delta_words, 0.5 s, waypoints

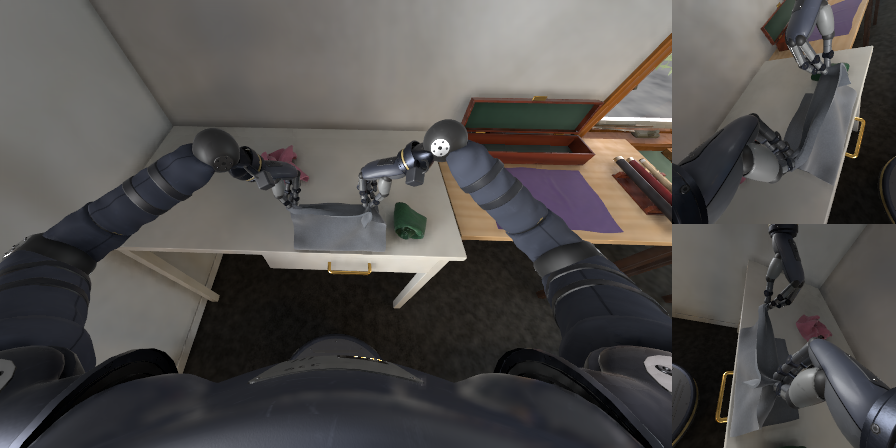R 84 451 360, -8 99 -14, -87 0 49, 0, tips 15 36 124, 23 52 126, 4 52 126, -12 47 121, -27 49 109. L -114 454 364, 5 99 -11, -67 -4 -74, 0, tips 16 -37 125, 21 -52 126, 4 -52 126, -12 -47 121, -28 -49 109. Base. Head 0 57. Camera 1437, 0 84 54, 100 0 0

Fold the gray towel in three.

R right 8 down 48 away 112 tipaway 7 ccw 1 close 1t502517494i498488495m501493497r500500500l499500500 L right 7 down 46 away 108 tipaway 7 close 1t501481493i499513496m500505498r500500500l500499500 B500500500
